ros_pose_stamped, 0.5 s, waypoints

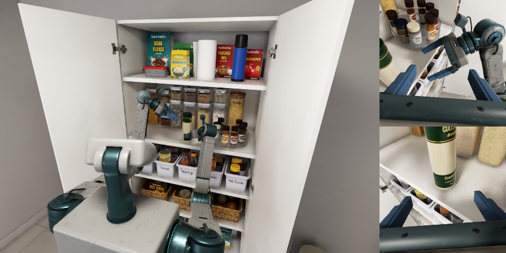R 783 -13 1427, 68 57 -47, 64 -77 0, 105. L 700 78 1561, 31 -79 -53, -93 -37 0, 88. Camera -310 -303 1903, 90 26 -35, 29 -96 2
right_pose: {position: {x: 0.7829, y: -0.0129, z: 1.4269}, orientation: {x: -0.805, y: -0.294, z: -0.485, w: 0.176}}
right_gripper: {position: 0.1049}
left_pose: {position: {x: 0.7003, y: 0.0776, z: 1.5606}, orientation: {x: 0.724, y: -0.491, z: 0.400, w: 0.274}}
left_gripper: {position: 0.0878}

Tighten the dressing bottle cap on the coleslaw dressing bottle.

right_pose: {position: {x: 0.7838, y: -0.0143, z: 1.4274}, orientation: {x: -0.805, y: -0.294, z: -0.485, w: 0.176}}
left_pose: {position: {x: 0.7005, y: 0.0777, z: 1.5606}, orientation: {x: 0.724, y: -0.491, z: 0.400, w: 0.274}}
